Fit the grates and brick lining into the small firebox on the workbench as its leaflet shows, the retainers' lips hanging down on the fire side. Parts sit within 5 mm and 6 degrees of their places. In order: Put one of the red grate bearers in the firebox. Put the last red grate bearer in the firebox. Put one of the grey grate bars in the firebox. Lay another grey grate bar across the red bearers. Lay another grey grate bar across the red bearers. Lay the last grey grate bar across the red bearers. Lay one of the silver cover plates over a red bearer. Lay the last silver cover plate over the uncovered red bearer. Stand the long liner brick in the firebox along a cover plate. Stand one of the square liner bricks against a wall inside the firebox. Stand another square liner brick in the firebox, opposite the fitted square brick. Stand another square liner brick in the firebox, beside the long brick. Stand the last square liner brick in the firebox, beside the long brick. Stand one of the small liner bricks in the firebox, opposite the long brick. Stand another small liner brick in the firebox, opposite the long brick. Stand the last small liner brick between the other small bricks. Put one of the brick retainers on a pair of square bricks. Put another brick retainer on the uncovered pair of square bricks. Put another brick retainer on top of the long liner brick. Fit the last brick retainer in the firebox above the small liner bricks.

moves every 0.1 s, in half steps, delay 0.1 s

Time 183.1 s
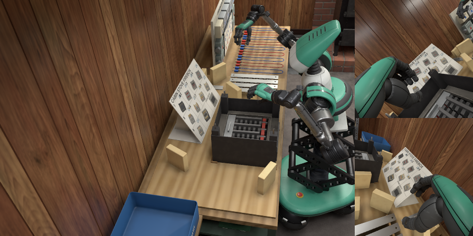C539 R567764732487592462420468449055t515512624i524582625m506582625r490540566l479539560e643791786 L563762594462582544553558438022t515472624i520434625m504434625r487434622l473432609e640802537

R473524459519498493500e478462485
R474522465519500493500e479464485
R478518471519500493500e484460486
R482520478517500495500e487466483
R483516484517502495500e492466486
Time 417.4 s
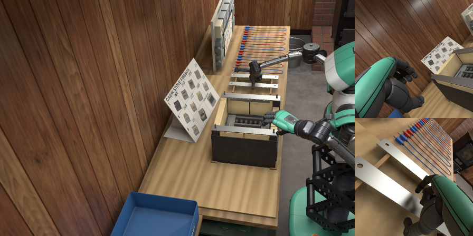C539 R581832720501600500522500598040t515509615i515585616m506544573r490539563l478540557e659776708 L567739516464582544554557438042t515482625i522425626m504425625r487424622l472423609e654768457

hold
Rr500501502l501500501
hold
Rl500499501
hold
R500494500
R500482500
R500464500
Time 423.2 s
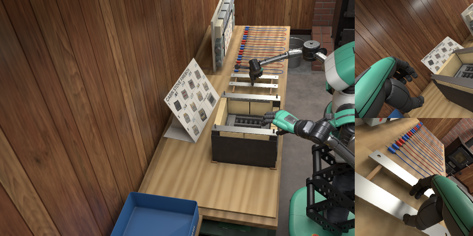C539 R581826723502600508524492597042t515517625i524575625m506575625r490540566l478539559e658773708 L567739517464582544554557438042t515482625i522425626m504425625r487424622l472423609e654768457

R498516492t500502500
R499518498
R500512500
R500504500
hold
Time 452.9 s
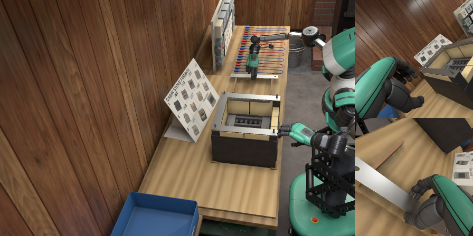C539 R585829743493600502478500402036t515521625i524572626m506572626r490540566l479539559e666767737 L583756517463582544553558438042t515482625i522425626m504425625r487424622l472423609e679778490

Rt501515497i499490498m500492498r500500498l500501498
Rt502525493i499485496m500487496r500500497l501500497
Rt502527491i498483495m499486495l501501497
Rt502528491i498483495m499486495r500500497l501501497
Rr500500497
Rl500500498
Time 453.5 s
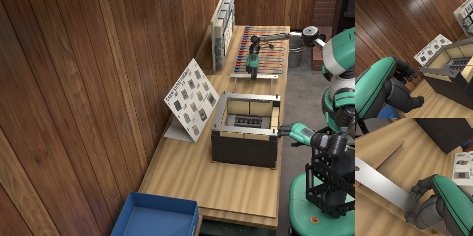C539 R585829743493600502478500402032t515523624i524570625m506570625r490540561l479540555e666767737 L583756517463582544553558438042t515482625i522425626m504425625r487424622l472423609e679778490

Rr500500497l500500498
hold
R500496500r500501497l500501498
R500492500
R500484500
R499476498i498484496r499501499l500501499
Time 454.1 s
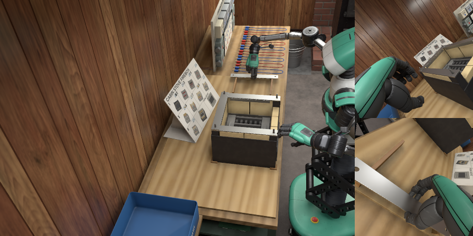C539 R586829744493600502478500402032t515523624i524570625m506570625r491541557l479541552e666766737 L583756517463582544553558438042t515482625i522425626m504425625r487424622l472423609e679778490

R501470496500502500500
R500462494500504500500
R499454490500508500500r500501499e515484502
R498448484500512500500e519480503
R496440470500518500500e530482505
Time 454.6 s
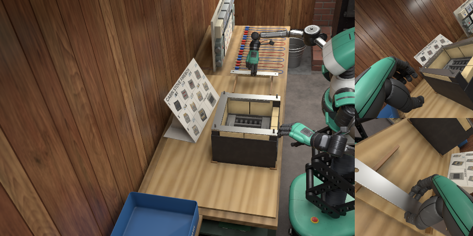C539 R585820742493600502474500403032t515523624i524570626m506570625r490542556l478542551e669763738 L583756517463582544553558438042t515482625i522425626m504425625r487424622l472423609e679778490

R495434458500524500500e536486505
R494430444498532501500e540486504
R494432436498536501500
R492436428498538501500
R491438426499538502500
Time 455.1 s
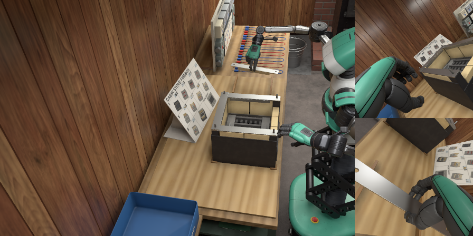C539 R584805731494600504453500412032t515523624i524570626m506570625r490542556l478542551e677760739 L583756517463582544553558438042t515482625i522425626m504425625r487424622l472423609e679778490

R490442422498538501500
R492446420498538500500
R491448418498538501500
R491450418498538500500e497474495
R491452416498538501500e492464492
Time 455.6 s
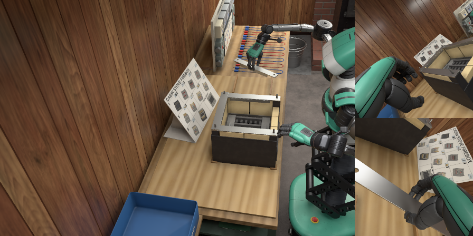C539 R582792711495600505426500433032t515523624i524570626m506570625r490542556l478542551e681758739 L583756517463582544553558438042t515482625i522425626m504425625r487424622l472423609e679778490

R490452414499536502500
R490454412500536500500
R489454410500534500500
R491456409498532501500e464440472
R493458409499532502500e462434464
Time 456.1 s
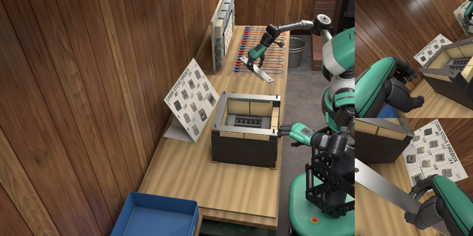C539 R579780688497600507408500461032t515523624i524570626m506570625r490542556l478542551e675747735 L583756517463582544553558438042t515482625i522425626m504425625r487424622l472423609e679778490

R495458408499532502500e458434457
R496460406498530501500e456432449
R496462406498528501500e455432439
R496462404500526500500e456434433
R498466403500524500500e451448432
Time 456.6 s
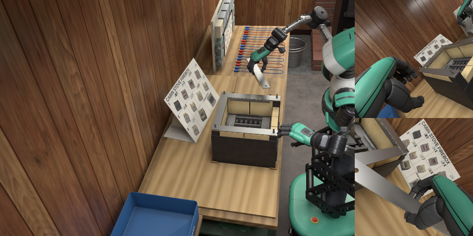C539 R578771664498600507401499488032t515523624i524570626m506570625r490542556l478542551e664730723 L583756517463582544553558438042t515482625i522425626m504425625r487424622l472423609e679777490

R500468403500522500500e447460431
R504472402498520501500e452462426
R505474400499520502500e462460417
R507476399501518502500e469460411
R511482400500516500500e472468408
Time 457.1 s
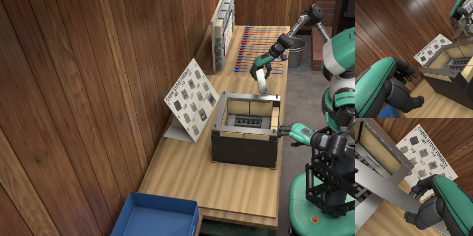C539 R578764638499600507400498509032t515523624i524570626m506570625r490542556l478542551e652718704 L583756517463582544553557438042t515482625i522425626m504425625r487424622l472423609e679777490

R513486399500514500500e468482415
R516492401500512500500e459498420
R518496400498510501500e453510423
R518500402498508501500e463510421
R516502409500506500500e479504419
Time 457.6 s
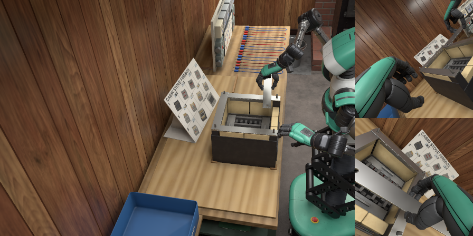C539 R581761611500600507402498521032t515523624i524570626m506570625r490542556l478542551e642714681 L583756517463582544553558438042t515482625i522425626m504425625r487424622l472423609e679778490

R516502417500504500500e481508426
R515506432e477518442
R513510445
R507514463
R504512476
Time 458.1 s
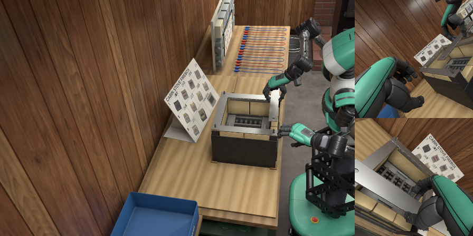C539 R585764591500600507403498524032t515523624i524570626m506570625r490542556l478542551e637717663 L583756517463582544553558438042t515482625i522425626m504425625r487424622l472423609e679778490

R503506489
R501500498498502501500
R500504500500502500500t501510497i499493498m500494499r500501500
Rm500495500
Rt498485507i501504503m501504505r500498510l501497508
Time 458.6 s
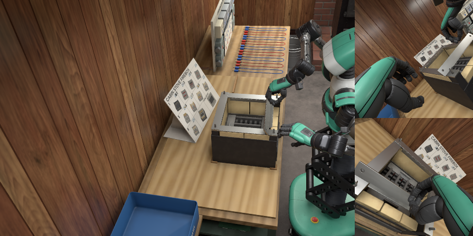C539 R586766588500600507403498525000t517548617i523556622m505556620r490543556l478542551e636718660 L583756517462582544553558438042t515482625i522425626m504425625r487424622l472423609e679778490

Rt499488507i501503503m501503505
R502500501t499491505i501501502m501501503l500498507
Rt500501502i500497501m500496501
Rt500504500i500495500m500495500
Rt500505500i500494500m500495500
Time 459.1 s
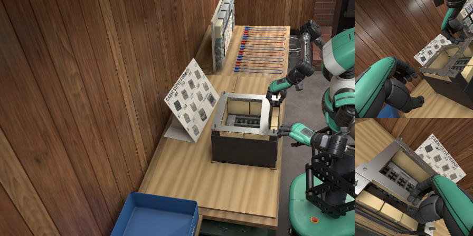C539 R586766588500600507403498525005t515537624i524558626m507557625r490540566l479539560e636718660 L583756517463582544553558438042t515482625i522425626m504425625r487424622l472423609e679778490

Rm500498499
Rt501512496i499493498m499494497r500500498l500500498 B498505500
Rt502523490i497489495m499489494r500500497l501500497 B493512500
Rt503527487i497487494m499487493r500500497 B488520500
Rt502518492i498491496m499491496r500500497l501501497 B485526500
